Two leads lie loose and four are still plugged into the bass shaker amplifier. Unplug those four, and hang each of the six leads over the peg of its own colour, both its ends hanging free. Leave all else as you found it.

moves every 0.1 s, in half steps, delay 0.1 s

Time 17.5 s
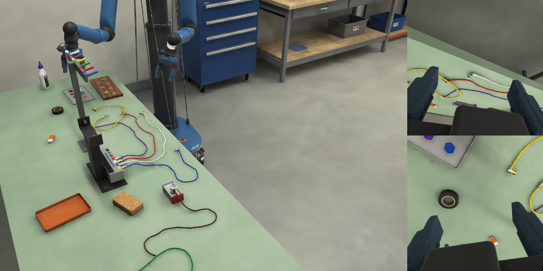C533 R320717741495598479597500477094e353688822 L440735753471586458579496439094e476694855

hold
R507502496499492503500 L502494499498508497500
R517508493500478507500 L506488494492522491500
R525514490500468512500 L508482491489530488500
R527514487498466513500 L508480491488532486500
R525514488498466513500 L507482492489532485500
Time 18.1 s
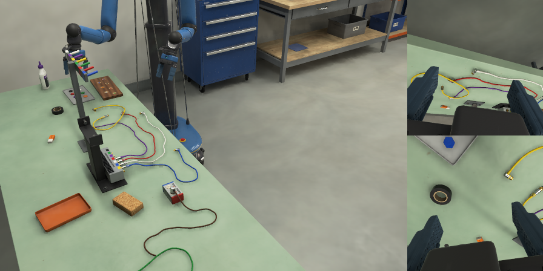C533 R324719739493597477600506494094e354689823 L441732752470585457567487427094e475694854

R525514488498466513500 L507482492489532485500
R525514488500466512500 L508480491488532486500
R525512490500468512500 L507482492488532486500
R525512490498468513500 L507482492489532485500
R525514488498466513500 L509480492490532487500
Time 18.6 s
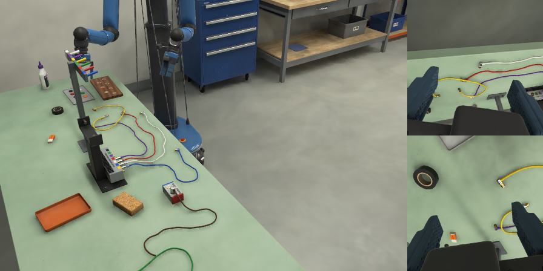C533 R332723736489596473594519528094e358690825 L443726749468585458536469412094e474694851

R525514488500466512500 L508480491489532488500
R525512488500468512500 L507482492488532486500
R525512488499468514500 L507484492488532486500
R525514488499468514500 L507482492488530486500
R526514489501468513500 L507480492488530486500
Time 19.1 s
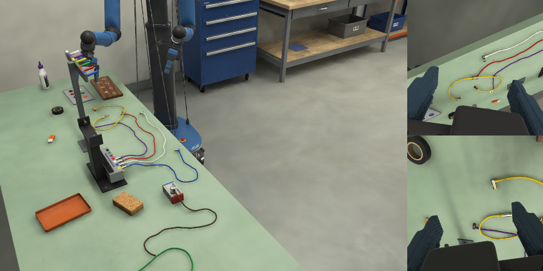C533 R339727732486594468577530556094e361691827 L445721747466584458503457410094e473694848

R525512490501468513494 L508482491488532486500
R525512488498468513500 L509482492488532486500
R525512488498468513488 L508482493488532486500
R525512488501466513500 L507482492488530486500
R523512489502466515478 L507482492486530487500
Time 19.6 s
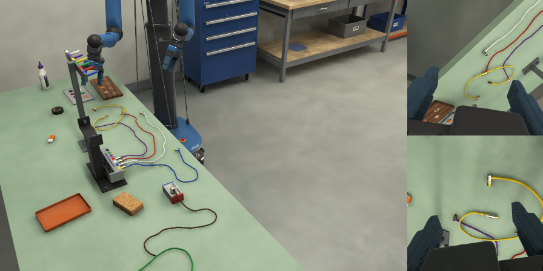C533 R345730729484592464555538574090e363691828 L447717745465584458474448418094e473694845

R523512489499468514500 L507482492488532486500
R523512489499468514489 L507482492488532486500
R525514488500468516500 L508482491486530487500
R525514488502468515490 L509482492486530487500
R526512489501468513500 L508482493487532485500
